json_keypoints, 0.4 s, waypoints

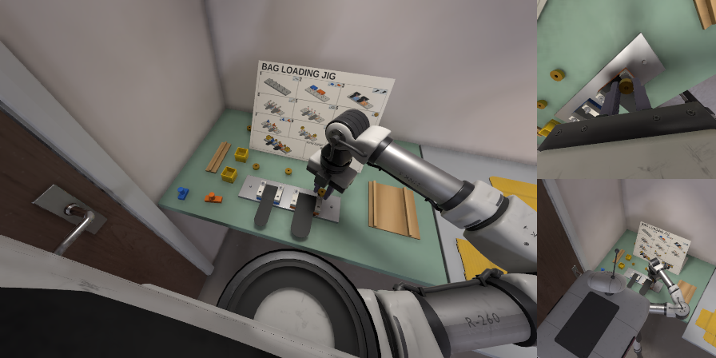R 580 -44 894, -1 0 -100, -48 -88 0, 23. Base. Camera 241 20 1376, 57 16 -81, 27 -96 0
{"arm": {"points": [581.4, -44.4, 1013.8, 590.5, -25.3, 893.7, 569.8, -63.2, 893.9]}, "base": [0.0, 0.0, 0.000]}

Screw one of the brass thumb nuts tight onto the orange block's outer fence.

{"arm": {"points": [581.4, -44.3, 1008.7, 585.0, -35.3, 888.7, 575.5, -52.8, 888.7]}, "base": [-0.1, -0.3, 0.000]}
